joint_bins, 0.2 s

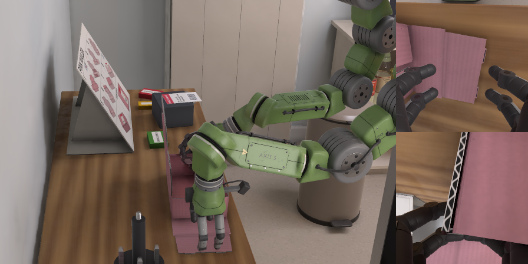R joints -22 -34 46 84 -13 -58 -50, 541 -109 49, 79 -7 -60, -4 98 -17, 6, tips 18 -13 133, 18 9 127, -18 7 127, -18 -3 128. L joints 8 5 35 67 68 -142 -35, 525 208 44, -2 -21 -98, -5 98 -21, 68, tips 18 42 144, 18 -42 144, -18 -42 144, -18 42 145. Torso joints 699. Base. Camera 726 1344 866, -14 -88 -45, -99 14 3

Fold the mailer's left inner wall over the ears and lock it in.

128 128 128 128 128 128 128 0 128 128 128 128 128 128 128 128 128 128 128 128 127 128 124 132 121 131 112 138 128 128 128 128 128 128 128 128 128 128 128 128 128 128 128 128
